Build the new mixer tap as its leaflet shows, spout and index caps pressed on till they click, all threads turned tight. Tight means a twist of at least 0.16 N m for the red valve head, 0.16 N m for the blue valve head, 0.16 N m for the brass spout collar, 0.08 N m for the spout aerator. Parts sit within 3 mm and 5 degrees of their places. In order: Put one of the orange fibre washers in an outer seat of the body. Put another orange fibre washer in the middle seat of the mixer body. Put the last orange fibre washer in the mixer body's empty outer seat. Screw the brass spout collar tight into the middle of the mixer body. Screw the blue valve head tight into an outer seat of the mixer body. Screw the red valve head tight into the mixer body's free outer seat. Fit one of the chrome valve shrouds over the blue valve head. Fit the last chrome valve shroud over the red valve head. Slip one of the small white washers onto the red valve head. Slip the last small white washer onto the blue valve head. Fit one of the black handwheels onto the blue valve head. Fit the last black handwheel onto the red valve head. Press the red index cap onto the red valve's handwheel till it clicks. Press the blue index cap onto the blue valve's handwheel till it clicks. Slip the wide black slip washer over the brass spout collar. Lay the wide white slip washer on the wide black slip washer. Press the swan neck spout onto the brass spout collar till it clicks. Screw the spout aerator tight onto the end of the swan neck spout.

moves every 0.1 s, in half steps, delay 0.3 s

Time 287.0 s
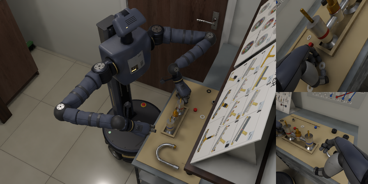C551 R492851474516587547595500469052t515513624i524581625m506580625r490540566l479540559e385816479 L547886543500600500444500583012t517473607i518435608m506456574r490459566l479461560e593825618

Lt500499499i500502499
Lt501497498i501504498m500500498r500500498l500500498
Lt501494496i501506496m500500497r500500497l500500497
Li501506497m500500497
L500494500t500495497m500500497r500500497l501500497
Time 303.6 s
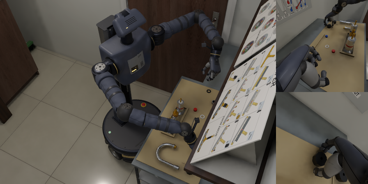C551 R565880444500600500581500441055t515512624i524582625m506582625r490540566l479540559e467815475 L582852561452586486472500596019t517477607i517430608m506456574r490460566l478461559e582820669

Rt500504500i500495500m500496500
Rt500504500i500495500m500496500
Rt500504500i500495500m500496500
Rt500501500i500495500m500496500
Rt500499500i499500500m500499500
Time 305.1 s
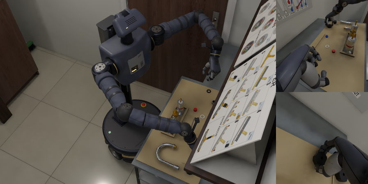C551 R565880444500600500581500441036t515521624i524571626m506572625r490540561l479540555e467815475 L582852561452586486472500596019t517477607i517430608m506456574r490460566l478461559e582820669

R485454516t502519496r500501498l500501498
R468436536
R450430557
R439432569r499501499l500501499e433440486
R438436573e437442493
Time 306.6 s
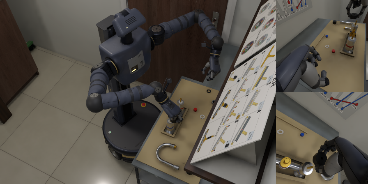C551 R528844487501600499581499441036t515521624i524571626m506572625r490542556l478542551e432789471 L582852561452586486472500596019t517477607i517430608m506456574r490460566l478461559e582819669

hold
R500500500500500503500
hold
R500498500500500500500
R500500500
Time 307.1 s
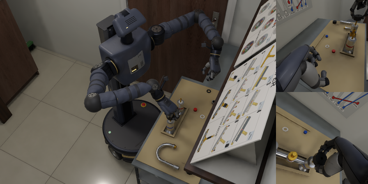C551 R526846489500600500581500441036t515521624i524571626m506572625r490542556l478542551e431788472 L582852561452586486472500596019t517477607i517430608m506456574r490460566l478461559e582819669

R500504500
R500510500
R500516500
R500516500
R499510501
hold
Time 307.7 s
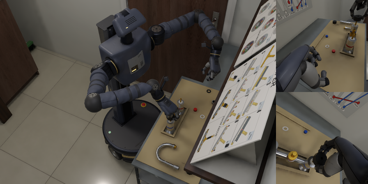C551 R526848489500600500581500441036t515521624i524571626m506572625r490542556l478542551e432789471 L582852561452586486472500596019t517477607i517430608m506456574r490460566l478461559e582819669

hold
R500500500
R500502500
R500516500
R500530500t502515497i499492498m500493498r500501500
R500530500t500505499i500497499m500498499r500501500
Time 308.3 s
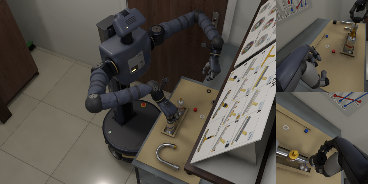C551 R526849489500600500581500441036t515521624i524571626m506572625r490542556l478542551e432790471 L582852561452586486472500596019t517477607i517430608m506456574r490460566l478461559e582819669

R500522500t500499500i500501500m500501500r500499500
R500510500t500498500i500502500m500502500r500499500
R500502500500498500500t500497500i500504500m500503500
Rt500496500i500504500m500504500
R499496499i500506500m500504500r500499502l500499502
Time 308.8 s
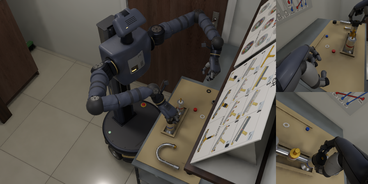C551 R526855489500600500581500441039t515519624i524572626m506573625r490542556l478542551e433793470 L582852561452586486472500596019t517477607i517430608m506456574r490460566l478461559e582819669

R501476493t500494500i500508500m500507500r500499503l500499503
R507456480m500505500r500499507l501498506
R518462444500504500500r500499506l500500504e496488504
R530482406500508500500i499501500l500500502e503500500
R538504387500510500500r500500502l500500502e515514495
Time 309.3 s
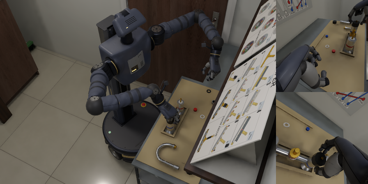C551 R526852488500600500581500442052t515513624i524580626m506580625r490541558l478541553e432792470 L582852561452586486472500596019t517477607i517430608m506456574r490460566l478461559e582819669

R541520381500510500500r500500502e525524493
R539532383500510497500r500500502e532528494
R538538384499510499500r500500502l501500502e539532495
R537544386499510499500e546536496
R538550390499508499500e555540498
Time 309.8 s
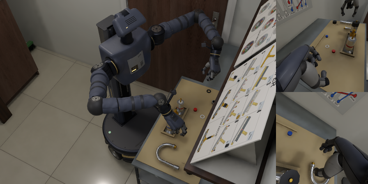C551 R535851461499600501577501436056t515511624i523583626m506582625r490540565l478540558e437795469 L582852561452586486472500596019t517477607i517430608m506456574r490460566l478461559e582819669

R537558394499508499500l500499501e560546502
R532562406499508499500e561548506
R524562430499506499500
R516554455499504499500
R507532480
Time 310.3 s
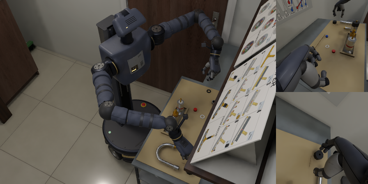C551 R545864432500600501571501430056t515511624i523583626m506582625r490540566l479539560e452807470 L582852561452586486472500596019t517477607i517430608m506456574r490460566l478461559e582819669

R502510494
hold
hold
R500514506
R502528510497500500500
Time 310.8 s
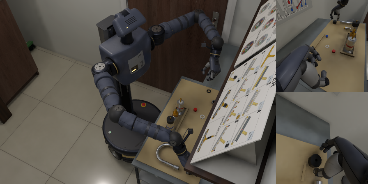C551 R548873423500600501569500428056t515511624i523583626m506582625r490540566l479539560e457812470 L582852561452586486472500596019t517477607i517430608m506456574r490460566l478461559e582819669

R502534507
R500528503
R500516500
R500504500
hold
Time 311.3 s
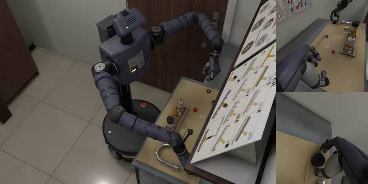C551 R548879424500600499569499428056t515511624i523583626m506582625r490540566l479539560e457815470 L582852561452586486472500596019t517477607i517430608m506456574r490460566l478461559e582819669

Rt500504500i500496500m500496500
Rt500505500m500495500
Rt500505500i500496500
Rt500504500i500495500m500495500
Rt500504500i500495500m500495500
Rt500504500i500494500m500495500
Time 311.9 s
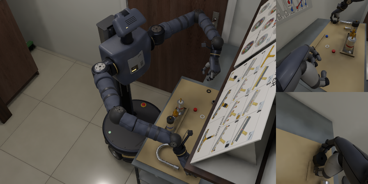C551 R548880424500600499569499428049t515514624i523579626m506578625r490540566l479539560e457815470 L582852561452586486472500596019t517477607i517430608m506456574r490460566l478461559e582819669

Rt500504500i500494500m500495500
Rt500499500i500494500m501500500
Ri500497500m500501500
Rt501508499i500497499m500497499r500500499l500500499
Rt501516497i500495498m499493498r500500497l501500497
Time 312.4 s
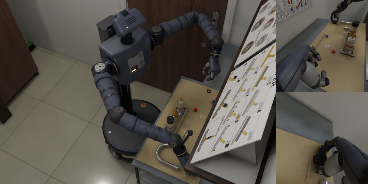C551 R548880424500600499569499428039t515518625i523572626m506573625r490540566l479539560e457815470 L582852561452586486472500596019t517477607i517430608m506456574r490460566l478461559e582819669

Rt501513498i500496499m500495499
Rt501513498i499494499m500495499r500500497l501501497
Rm500494499r500500497l501501497
Rm500494498r500500497
Rt501513498i499493499r500500497l500500498
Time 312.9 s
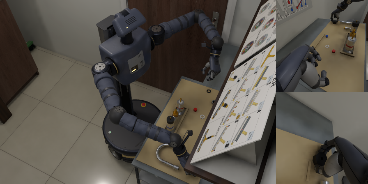C551 R548880424500600499569499428037t515520624i524571625m506572625r490540563l479539557e457815470 L582852561452586486472500596019t517477607i517430608m506456574r490460566l478461559e582819669

Ri499493498m500493498r500500497l500500498
R499496501t501514497l500500498
R498480511t501515497i499493498r500501497l500501498
R499460526
R496448555500498500500l500501499e477458496
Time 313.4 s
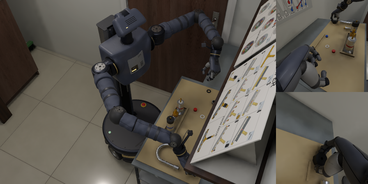C551 R548879425500600499569499428037t515519624i524571625m506572625r491540559l479540553e457815470 L582852561452586486472500596019t517477607i517430608m506456574r490460566l478461559e582819669

R495448584500496500500e470448498
R493450598501494501500r499501499l500501499
R495454602501494501500t502517496i499492498m500492497
R495458605501494501500t502518496i499491498r499501499
R495460608501494501500r500502499e491460508
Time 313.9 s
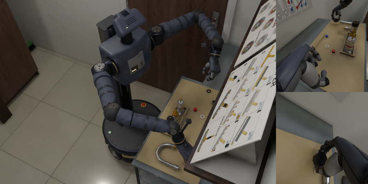C551 R547866444500600499572499430037t515520624i524571625m506572625r490541557l478541551e450804470 L582852561452586486472500596019t517477607i517430608m506456574r490460566l478461559e582819669

R494460607500494500500
R495462608501494501500
R495464608501494501500
R495466608501494501500e515464516
R494468607501496501500e520462520
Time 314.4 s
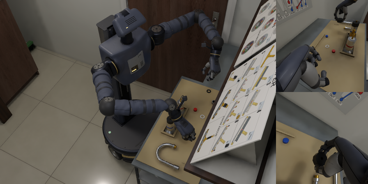C551 R546856470500600499575499434036t515520624i524571625m507572625r490543556l478542551e448795471 L582852561452586486472500596019t517477607i517430608m506456574r490460566l478461559e582819669

R495468608500496500500e524464521
R495470608500494500500e530468524
R495474608501494501500e536468526
R494480604501494501500e539472529
R496486595500494500500e537474530
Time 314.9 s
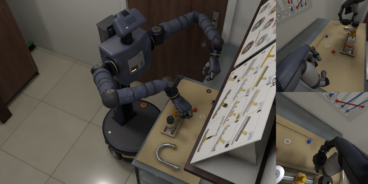C551 R544848499501600499578499437036t515520624i524571625m507572625r490543556l478542551e454785477 L582852561452586486472500596019t517477607i517430608m506456574r490460566l478461559e582819669

R497500572 L500500500
R497508548501498501500
R499510523
R499504507
hold
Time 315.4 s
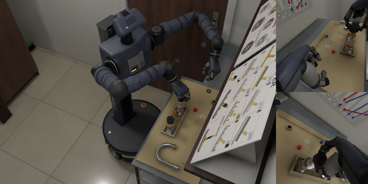C551 R543846522500600499580499440036t515520624i524571625m507572625r490543556l478542551e463780484 L582852561452586486472500596019t517477607i517430608m506456574r490460566l478461559e582819669

hold
R499502499
R500506497
R500512497
R500514500
R499510501
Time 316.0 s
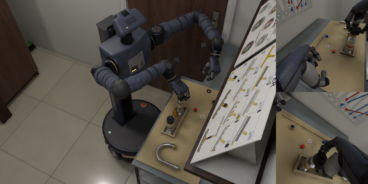C551 R543847523500600499580500441036t515520624i524571625m507572625r490543556l478542551e464781484 L582852561452586486472500596019t517477607i517430608m506456574r490460566l478461559e582819669

hold
hold
hold
Lt500500501i500499502m500500501
Lt501505508i500492511m499499512
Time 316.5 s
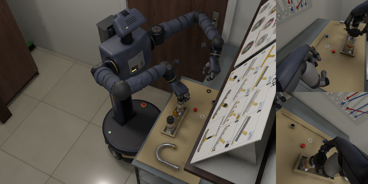C551 R543849522500600499580500441036t515520624i524571625m507572625r490543556l478542551e465782483 L582852561452586486472500596019t517477607i517430608m506456574r490460566l478461559e582819669

Lt500517516i501479517m499488533
Lt501529516i505470514m499459548
Lt499529509i506475506m501445539
Lt498520501i503489500m501451519
Lt497509498i503496499m501470502
Lt498503499
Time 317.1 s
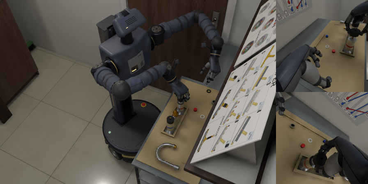C551 R543849522500600499580500441036t515520624i524571625m507572625r490543556l478542551e465782483 L582852561452586486472500596087t517507625i521397625m505413626r490460566l478461559e582819669

hold
R500510500 L498502496t500492501i501508500m500510500
R500524500 L497504492503498497500t500488501i500512501m500513500
R500532500t500509498i499496499m500496499 L493508486502498494500t500488501i500513500m500512500
R500526500t501500500i500499500m500499500 L490510481502496494500t500488500i500511500m500512500
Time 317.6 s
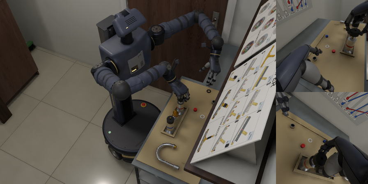C551 R543849522500600499580500441036t515520624i524571625m507572625r490543556l478542551e465782483 L582852561452586486472500596096t515511623i523397625m506395625r490460566l478461559e582819669

R499516499500498500500t500499500i500502500m500501500 L489514479504494493500t500488500i500511500m500512500
Rt500498500i500503500m500503500 L487514475504494490500t500487500i500512500m500512500
Rt500497500i500504500m500504500 L485516471505494488500t500488500i500511500m500512500
R500500500500498500500t500493500i500508500m500508500r500499502l500499501 L484518467505492488500t500489500i500511500m500512500
R499486499t500495500r500496503l501497503 L482520466506492487500t500491500i500505500m500505500
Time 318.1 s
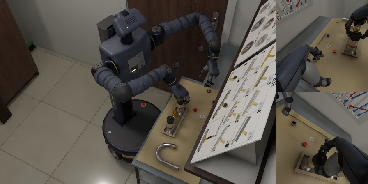C551 R543855522500600500581500441041t515518624i524573625m507573625r490543556l478542551e466785482 L580855556458590487468499595059t515491624i523417626m506417625r490460566l478461559e584820665

R493464493501498499500r500499505l501498505e477478499 L482522463506492487500t500498500i500505500m500505500
R473450476507496495500i500502500r500499504 L481522462506492487500t500498500
R444454448515490492500r500500507l500500502 L481524462506490487500m500502500l501500500
R422466423521488492500r500499505l500500503 L478524459506490484500t500493499i500504499m500503499r500500498l501500499e518496446
R410482412523486489500 L476522458506492484500t500499500i500501500m500501500r499500500l501500500e518494441
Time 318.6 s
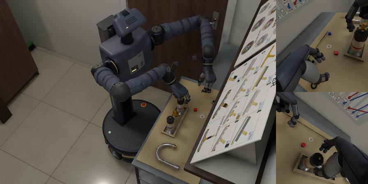C551 R540847519502600503583500444054t515512624i524581625m507581625r490541561l479539555e460782481 L576862546471595490460498592037t515480624i523429626m506428625r490460566l478461559e589820654

R407494412525484487500r500500502l500500503 L479522460508492485500t500499500i500499500l500500501
R410500412523484489500 L482522463506490487500m500499500r500500501
R411506411523486489500e343576511 L484520464505490486500
R411512411523486489500e361568527 L485522466506492487500
R412518412523484489500e387562534 L484520467505494488500
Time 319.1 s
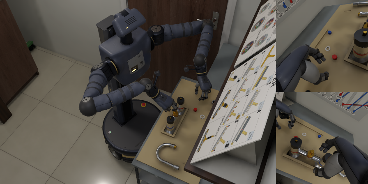C551 R518844498510597523589501455054t515512624i524581625m507581625r490540566l478539559e415798470 L571868535483598493453498588033t515478624i523429625m506429625r490460566l479461560e593820638

R417522419522484490500e414554534 L484518470505494488500
R434526433518488492500e441538528 L488518474504494490500
R452528452511492494500e463520521 L490516478502494491500
R471522472507494495500e482510511 L490512481504494493500
R488510489e495506503 L492510482504496493500
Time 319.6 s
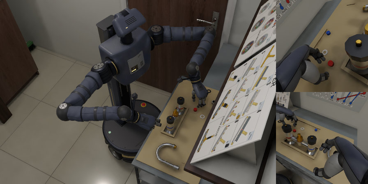C551 R496849477515588544594500467054t515512624i524581625m507581625r490540566l478539559e387813478 L567873527495600497447499585034t515478624i523429625m506429625r490460566l479461560e594821622

L495508488
L498504496501498499500
hold
hold
hold
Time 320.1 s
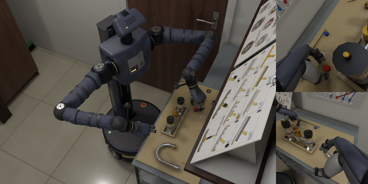C551 R492852473516586548595499469054t515512624i524581625m507581625r490540566l478539559e385815479 L566876523500600500444500583034t515478624i523429625m506429625r490460566l479461560e593821614

L500520500500502500500
L500538500t500496500i500504500m500503500
L501528501t500495500i500505500m500504500
L500508500t500495500i500505500
Lt500496500i500505500m500504500
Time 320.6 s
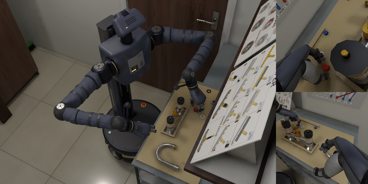C551 R492852474516587547595499469054t515512624i524581625m507581625r490540566l478539559e385815479 L566881523500600500444500583031t515476624i523430625m506430625r490460566l479461560e593823614

Lt500496500i500505500m500504500
L500500500t500496500i500505500
Lt500496500i500505500m500504500
Lt500496500i500505500m500504501
Lt500501500i500501500
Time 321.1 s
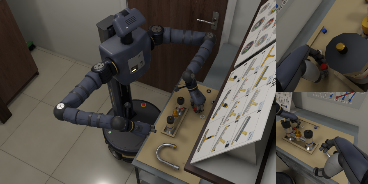C551 R492852474516587547595499469054t515512624i524581625m507581625r490540566l478539559e385815479 L566881523500600500444500583019t515470624i523437625m506436625r490460566l479461560e593824614

Lt500496499i500502499m500500499
Lt501488497i499505498m500503498r500500497l500500498
Lt502480494i499509497m500506497l501500497
Lt502481494m500508497
Li498510497m500509496r500500497l501499497
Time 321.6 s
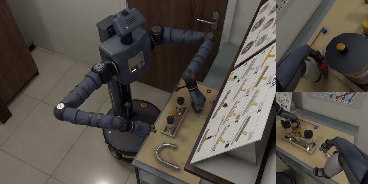C551 R492852474516587547595499469054t515512624i524581625m507581625r490540566l478539559e385815479 L566881523500600500444500583015t515468624i524440625m506437625r490460565l479461559e593824614

Li498510497m500510496r500500497
Ll500500498
Lr500500497l500500498
L500496500
L500472500r500500497l500499498
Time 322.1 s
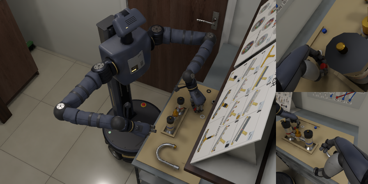C551 R492852474516587547595499469054t515512624i524581625m507581625r490540566l478539559e385815479 L566881523500600500444500583013t515467624i524440625m506438625r490460561l479460555e593824614

L496444499e501468499
Re499498501 L486418501e500452494
L473402500r499499498l500499498e496446486
L456398498e493446475
L443404498e489446467
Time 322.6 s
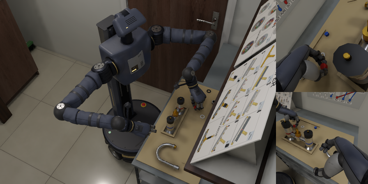C551 R492852474516587547595499469054t515512624i524581625m507581625r490540566l478539559e385815479 L565870523500600500444500583013t515467624i524441625m506438625r491460558l479459553e593818614

L430420497r500498499
L423438496
L436470497
L454500497
L477508499
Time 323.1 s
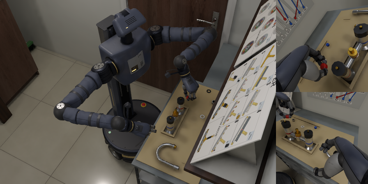C551 R492852474516587547595499469054t515512624i524581625m507581625r490540566l478539559e385815479 L549847523500600500444500583013t515467624i524441625m506438625r490458556l478458551e589805604

hold
hold
hold
L499506501497500495500
L499512501495500490500
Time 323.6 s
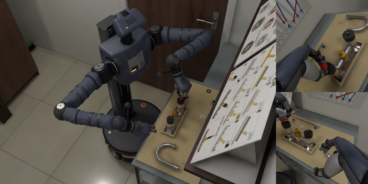C551 R492852474516587547595499469054t515512624i524581625m507581625r490540566l478539559e385815479 L543847522500600500444500583013t515467624i524441625m506438625r490458556l478458551e588804599

L499516501497500492500
L499516501
L500514500
L501514501
hold
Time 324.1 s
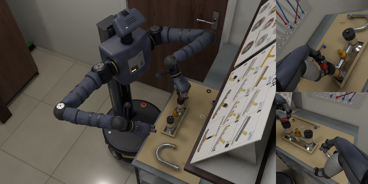C551 R492852474516587547595499469054t515512624i524581625m507581625r490540566l478539559e385815479 L543849522505600497445505583013t515467624i524441625m506438625r490458556l478458551e587804598

hold
hold
hold
Lt501487496i498507498m500507497
L500500500500498500500t500495499i499502499m500502499
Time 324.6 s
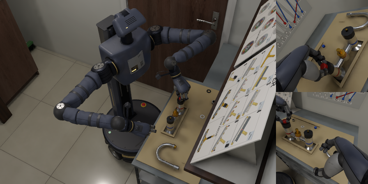C551 R492852474516587547595499469054t515512624i524581625m507581625r490540566l478539559e385815479 L543851522505600498445505583013t516467624i524441625m506438625r490458556l478458551e588805598

Lt500501500i500499500m500499500
Lt500502500i500498500m500498500
L500500500500498500500t500503500i500497500m500497500
L500498500t500504500i500496500m500496500
L501486499500502500500t500508500i500491500m500493500r500500503l500500503
L504474496500504500500t500506500m500495500r500501504l500501503
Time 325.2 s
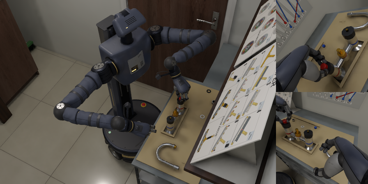C551 R492852474516587547595499469054t515512624i524581625m507581625r490540566l478539559e385815479 L543851522505600498443505582018t516470624i524438626m507436625r490458556l478458551e587805598

L510476485r500502507l501502506
L516488476r500501504l500501504
L514500478r500500504l500500503e498498496
L509508487r500500502l500500502e500496500
R500500500 L504512496r500500502e501502501
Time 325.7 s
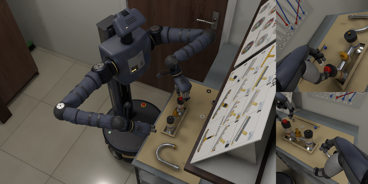C551 R492852474516587547595499469054t515512624i524581625m507581625r490540566l478539559e385815479 L545846519505600498444505583032t515477624i524429626m507430625r490459562l479460556e587804598

L503518500t499500500r500500502
L506522500r500500502l500500501
L508526497
L508528499t499499500r500501501
L506528502l501501501
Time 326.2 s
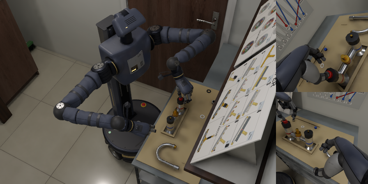C551 R492851474516587547595499469054t515512624i524581625m507581625r490540566l478539559e385815479 L546847517505600497445505583033t515478624i524429626m507430625r490459565l478460558e587804597

L503530503
L503530500t499498501
L504530498t499499501
L507532495
L508532497
